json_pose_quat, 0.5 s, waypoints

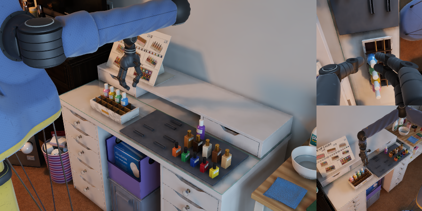R 777 -7 189, -5 1 -100, -92 38 5, 24, tips 0 -24 177, 15 22 178, -15 22 178. Base. Camera -638 -1132 1136, 71 48 -51, 55 -83 -1
{"arm": {"position": [0.777, -0.007, 0.189], "rotation": [0.020, 0.557, -0.830, -0.018], "gripper": 0.024, "thumb": [0.000, -0.024, 0.177], "index": [0.015, 0.022, 0.178], "middle": [-0.015, 0.022, 0.178]}, "base": [0.000, 0.000, 0.000]}

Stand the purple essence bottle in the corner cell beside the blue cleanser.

{"arm": {"position": [0.776, -0.195, 0.192], "rotation": [0.018, 0.557, -0.830, -0.018]}}
